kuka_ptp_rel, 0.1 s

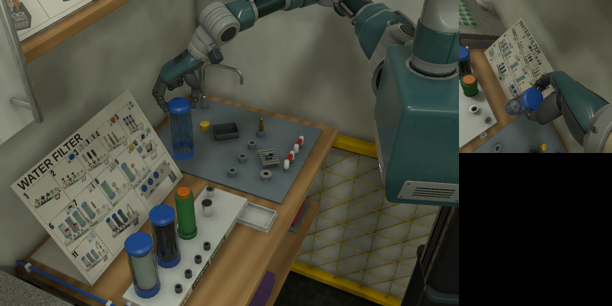R joints 105 72 -108 115 72 -53 36, 533 -252 303, 0 0 -100, 97 23 0, 49, tips 15 15 125, 23 80 125, 6 79 125, -10 43 56, -22 41 51. Torso joints 851. Base. Camera 282 708 962, 10 -76 -64, -99 -12 -2

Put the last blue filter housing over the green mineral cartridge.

PTP_REL {A1 0.17, A2 -1.77, A3 1.17, A4 1.12, A5 1.28, A6 -0.58, A7 -0.42}
GRIP(34.8)
